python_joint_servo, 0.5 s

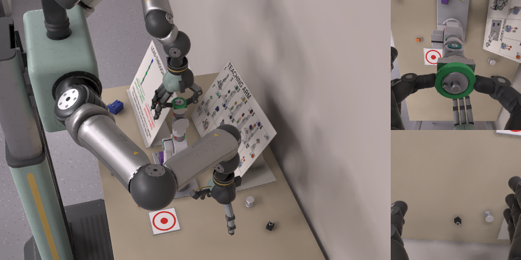R joints 119 73 -130 118 -76 2 33, 417 -407 200, 0 1 -100, -15 99 1, 126, tips 0 -74 144, 23 72 147, 0 72 146, -23 72 147. L joints 131 -7 -99 103 -68 34 22, 368 -122 386, 5 2 -100, 100 -3 5, 39, tips 0 28 128, 23 -78 145, 0 -28 128, -23 -78 145. Torso joints 701. Base. Camera 63 -1231 1432, 22 67 -71, 96 -28 3
right.servo_j([2.085, 1.278, -2.266, 2.056, -1.322, 0.034, 0.582])
right.gripper.move(0.126)
right.move_thumb(0.000, -0.074, 0.144)
right.move_index(0.023, 0.072, 0.147)
right.move_middle(0.000, 0.072, 0.146)
right.move_ring(-0.023, 0.072, 0.147)
left.servo_j([2.289, -0.118, -1.727, 1.793, -1.183, 0.598, 0.375])
left.gripper.move(0.039)
left.move_thumb(0.000, 0.028, 0.128)
left.move_index(0.023, -0.078, 0.145)
left.move_middle(0.000, -0.028, 0.128)
left.move_ring(-0.023, -0.078, 0.145)
torso.move(0.701)
base.move(0.000, 0.000, 0.000)

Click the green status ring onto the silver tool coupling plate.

right.servo_j([2.086, 1.279, -2.266, 2.058, -1.323, 0.034, 0.584])
right.move_thumb(0.000, -0.074, 0.145)
left.servo_j([2.296, -0.119, -1.722, 1.792, -1.189, 0.606, 0.373])
left.move_thumb(0.000, 0.029, 0.129)
left.move_middle(0.000, -0.028, 0.130)
